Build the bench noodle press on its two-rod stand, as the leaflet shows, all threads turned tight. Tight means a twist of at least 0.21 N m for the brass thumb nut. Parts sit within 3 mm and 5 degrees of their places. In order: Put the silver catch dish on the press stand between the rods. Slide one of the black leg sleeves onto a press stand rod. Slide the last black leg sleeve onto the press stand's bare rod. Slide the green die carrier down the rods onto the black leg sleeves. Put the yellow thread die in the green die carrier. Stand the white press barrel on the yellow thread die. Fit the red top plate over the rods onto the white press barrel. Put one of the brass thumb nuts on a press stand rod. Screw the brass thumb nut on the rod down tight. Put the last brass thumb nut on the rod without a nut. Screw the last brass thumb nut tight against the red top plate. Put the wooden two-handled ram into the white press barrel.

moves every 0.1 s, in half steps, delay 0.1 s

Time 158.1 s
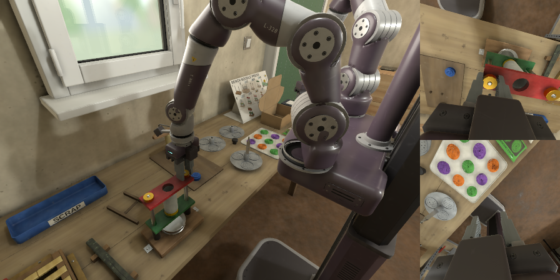C532 R612600481500600500598500518042e617480452 L480615377500600500429500430028e512496368

L502498499500620500500
L502498499500620500500
L502498499500618500500
L502498499500618500500
L502498499498618501500
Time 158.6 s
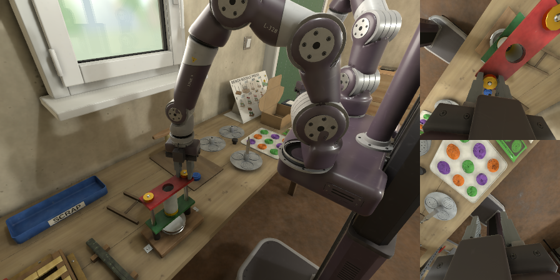C532 R612600481500600500598500518042e617480452 L480615377500600500409500543028e512496367

L502498499498620501500
L502498499499620498500
L502498499499618498500
L502498499498618501500
L502498499498618501500
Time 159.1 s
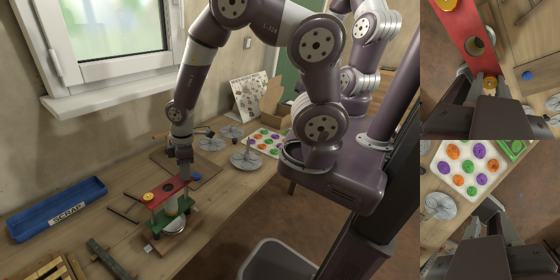C532 R612600481500600500598500518042e617480452 L480615377500600500498500600028e512496368

L502498499498620501500
L502498499497618499500
L502498499497618499500
L502500499498620501500
L502500499500618500500
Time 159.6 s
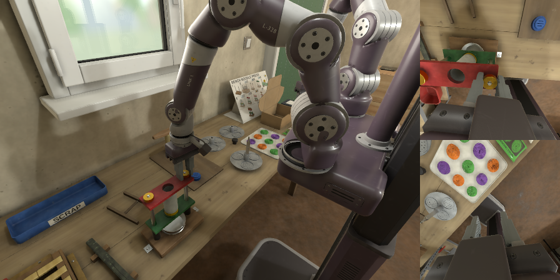C532 R612600481500600500598500518042e617480452 L480615377500600500583500556028e512496368

L502500499500618500500
L502500499500618500500
L502500499500618500500
L502500499500618500500
L502500499500618500500
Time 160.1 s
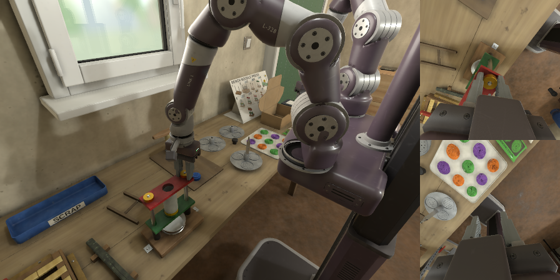C532 R612600481500600500598500518042e617480452 L480615377500600500587500451028e512496368

L502500499500620500500
L502500499500620500500
L502500499500610500500
L502500499500568500500
L502498499500526500500
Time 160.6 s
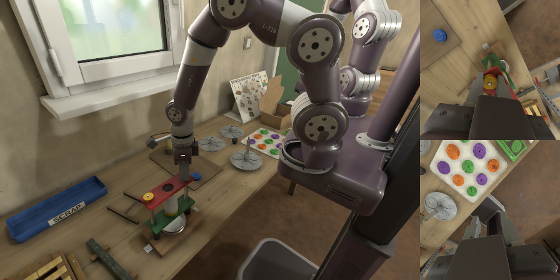C532 R612600481500600500598500518042e617480452 L480615377500600500502500400028e512496368

hold
hold
L502498499500454500511
L502498499500406500500
L502498499500388500500
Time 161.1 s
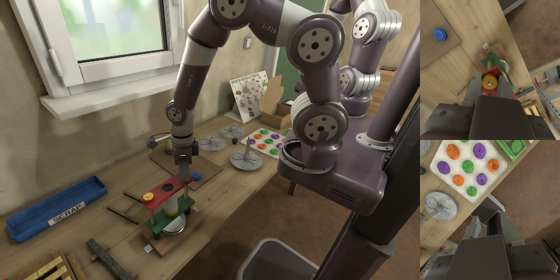C532 R612600481500600500598500518042e617480452 L480615377500600500521500402039e512496368

L502500499500388500500
L502500499500386500500
L502498499500386500500
L502498499500386500500
L502498499500386500500
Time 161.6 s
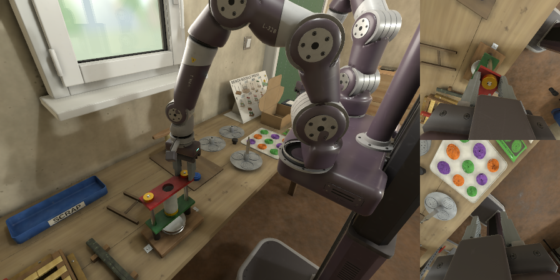C532 R612600481500600500598500518042e617480452 L480615377500600500595500470039e512496368

L502498499500388500500
L500498500500388500500
L500498500500386500500
L502500499500386500500
L502500499500388500500
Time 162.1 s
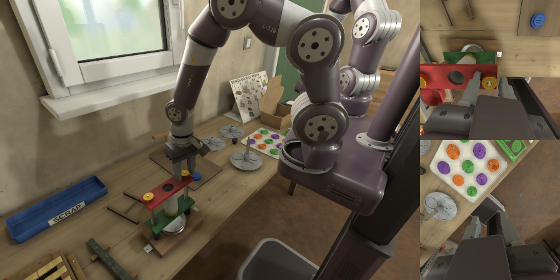C532 R612600481500600500598500518042e617480452 L480616377500600500565500576039e512496368

L502498499500386500500
L502498499500386500500
L502498499501388502500
L502498499501388502500
L502498499500386500500
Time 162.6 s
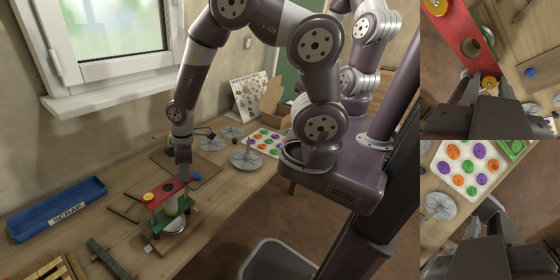C532 R612600481500600500598500518042e617480452 L480615377500600500476500597039e512496368

L502498499500386500500
L502500499500394500500
L502500499501434502500
L501498497501474502500
hold
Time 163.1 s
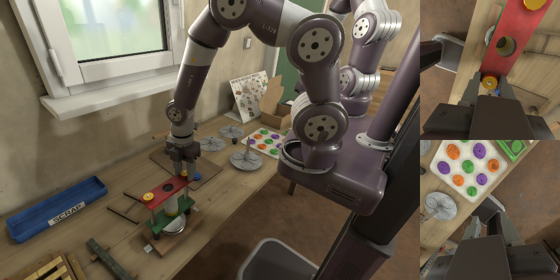C532 R612600481500600500598500518042e617480452 L480616377500600499412500548039e512497368

L502498499
L502498499500508500461
L502498499500546500500
L502498499500586500500
L502500499499602498500
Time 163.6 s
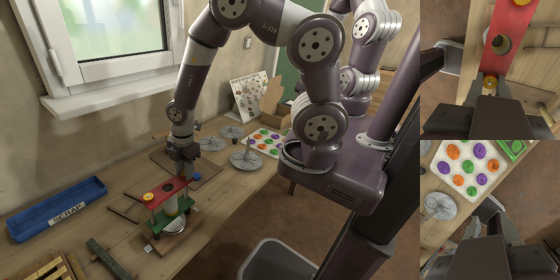C532 R612600481500600500598500518042e617480452 L480615377500600500432500573029e512496368

L502500499499606498500
L502500499500608500500
L502500499500608500500
L502500499500606500500
L502500499500606500500
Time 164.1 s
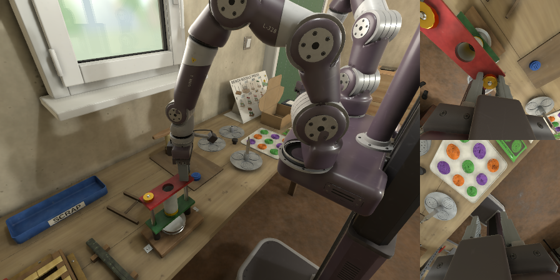C532 R612600481500600500598500518042e617480452 L480616377500600500524500597029e512496368

L502500499498608501500
L502500499498606501500
L502500499498608501500
L502500499498606501500
L502500499498606501500
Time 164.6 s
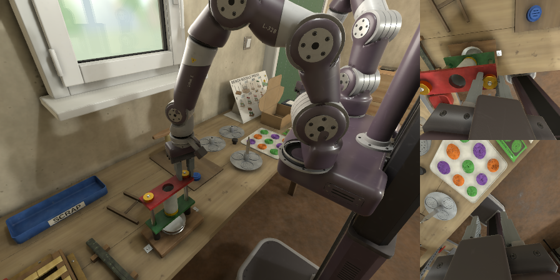C532 R612600481500600500598500518042e617480452 L480616377500600500591500541029e512496368

L503500501498600501500
L503500501498564501500
L503500501500522500500
hold
hold
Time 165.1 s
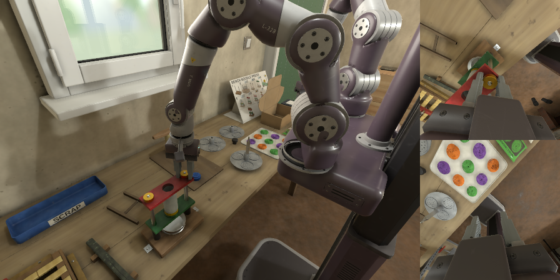C532 R612600481500600500598500518042e617480452 L480616377500600499599500485029e512496368

L503498501500544500500
L503498501500582500500
L503498501500562500500
L503498501500524500500
hold
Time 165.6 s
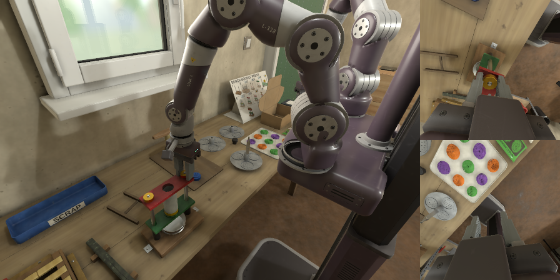C532 R612600481500600500598500518042e617480452 L480616377500600499586500448029e512496368

hold
L502498499500544500500
L502498499500582500500
L502498499500562500500
L502500499500524500500
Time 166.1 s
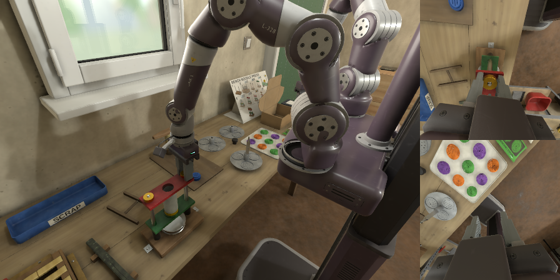C532 R612600481500600500598500518042e618480452 L480616377500600499562499422028e512496368

hold
hold
L501500497500504500514
hold
hold
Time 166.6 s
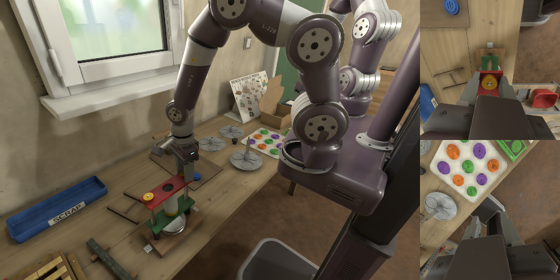C532 R612601481500600500598500518042e617480452 L480616377500600499558499419042e512497368

hold
hold
hold
L502476499500500500503
L502456499500496500500
L493458492503478501500
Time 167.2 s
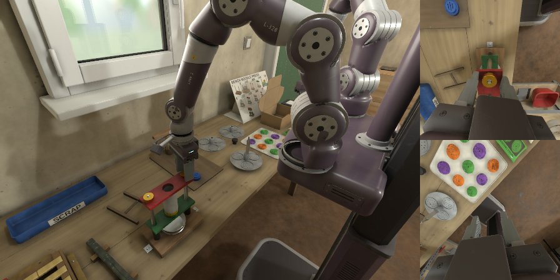C532 R612600481500600500598500518042e617480452 L480611377500600499559499419045e514494367

L487470485502456499500
L480484477500436500500
L474494471500424500500
L473500469500418500500
L474500471500416500500
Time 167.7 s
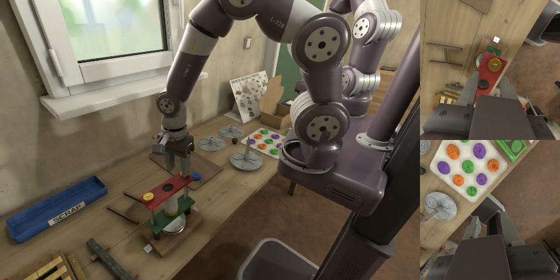C532 R612600481500600500598500518042e618480452 L475607372500600500591500459045e514492364

L474498471500418500500
L475498468500418500500
L473498469500418500500
L473500469500418500500
L473500469500418500500
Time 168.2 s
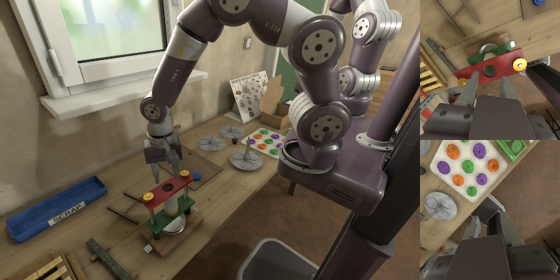C532 R612600481500600500598500518042e618480452 L468607364500600501594500534045e510494359

L473498469500416500500
L473498469498416501500
L476498470498420501500
L477500472500422500500
L479502475500430500500
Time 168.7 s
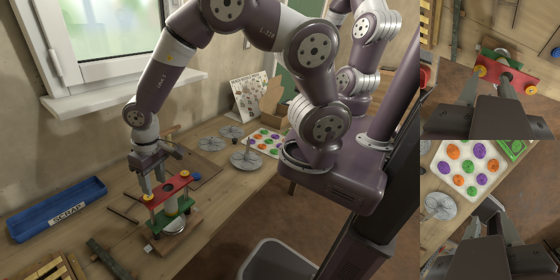C532 R612600481500600500598500518042e618480452 L460608355500600500537500593045e505498354

L483510482500448500500
L491522489500468500500
L496530493
L501532497
L502520499
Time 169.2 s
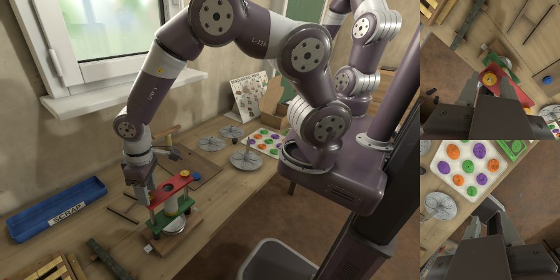C532 R612600481500600500598500518042e618480452 L457613352501600500511500599045e502502353

hold
hold
hold
L503498501
hold
L503498501
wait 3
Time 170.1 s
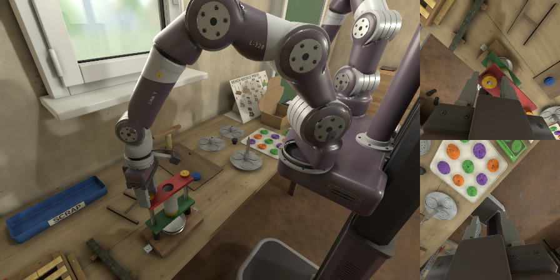C532 R612600481500600500598500518042e617480452 L457615352500600500511500599045e501503353

L502498499501548502460
L502498499501598502460
L501498502498618501472
L501498502498612501500
L503498501500574500500
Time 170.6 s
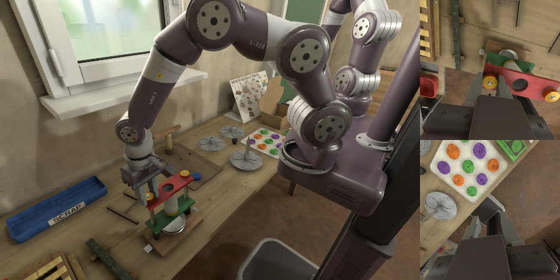C532 R612600481500600500598500518042e617480452 L457615352500600500570500571030e501503353

L504498500500528500500
hold
hold
L503498501500544500500
L503498501500582500500
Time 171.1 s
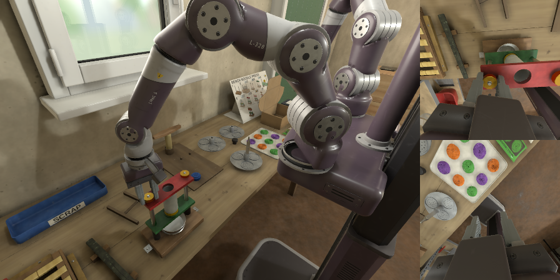C532 R612600481500600500598500518042e617480452 L457615352500600500590500544029e501503353

L502498499500564500500
L502498499
hold
hold
L502498499500502500513
hold
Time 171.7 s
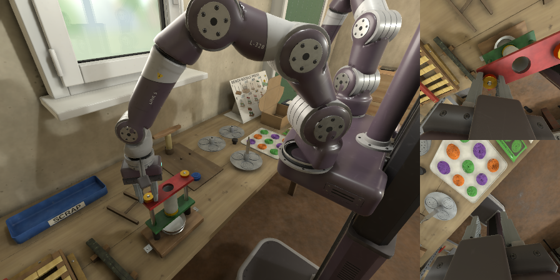C532 R612600481500600500598500518042e618480452 L457615352500600500598500518029e501503353

hold
hold
hold
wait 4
L503478501500500500503
L502460508499498503500
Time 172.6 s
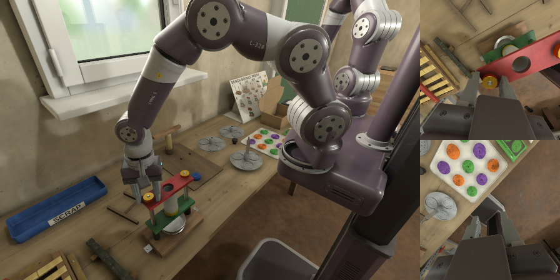C532 R612600481500600500598500518042e617480452 L457615352501600500598499517042e501503353

L502454536501486513500
L502458565505472525500
L503466590511464531500
L503476602517460534500
L501490607524458535500
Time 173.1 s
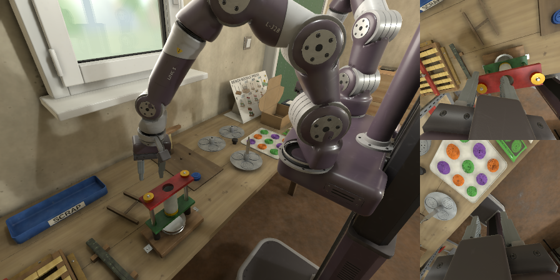C532 R612600481500600500598500518042e617480452 L457605368481598503591516538045e510494359

L501500603529460532500
Re499500498 L502508584530468524500e500502537
L502514565528476516500e498510529
Re500498500 L502516561526480513500e502522524
L502514561526482513500e503524526
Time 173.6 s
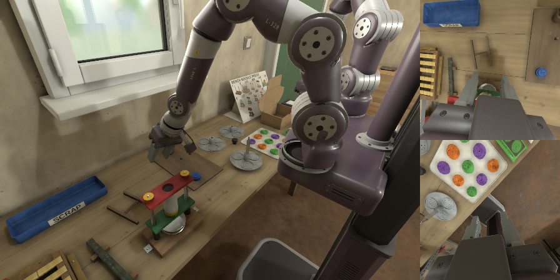C532 R612601481500600500598500518042e618481451 L457606390457589515569522568045e514494369

L505520573533476514500
L507530593547470515500
L505532605556470514500
L505534605561472511500
L506532604566474506500
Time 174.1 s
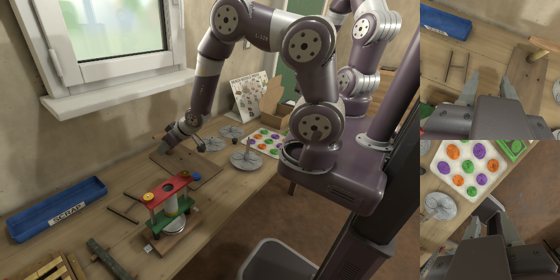C532 R612600481500600500598500518042e618481451 L457613413440573534548498588045e513504380

L508532603569476500500
L508532603571480496500
L510530602574484493500
L510530602574486488500
L512530602576490484500
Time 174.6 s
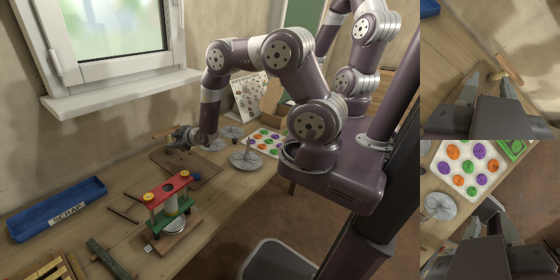C532 R612600481500600500598500518042e618481451 L459623444432542560526437573045e511531398

L512530602577494482500
L512530599577498477500
L513528592571502476500
L512526583565506477500
L510520566553506479500
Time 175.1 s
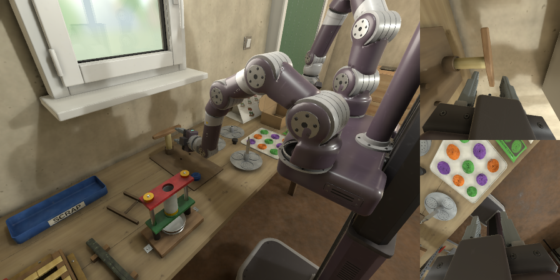C532 R612601481500600500598500518042e618480451 L461630470436509576508402518045e515561407

L507514544538506486500
L506508522518504492500
L503502505507502496500
L501498497
hold
